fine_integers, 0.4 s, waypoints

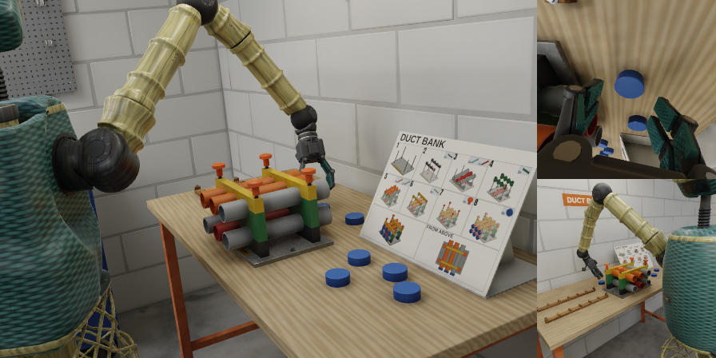R 442 -723 79, -45 -11 -88, 25 -97 0, 74. Base. Camera -1107 -723 526, 96 9 -25, 7 -99 -10
44235,-72305,7883,29721,3765,-7399,7392,0,0,0

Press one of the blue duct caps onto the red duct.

43885,-72573,7221,29671,3764,-7384,7392,7,0,3
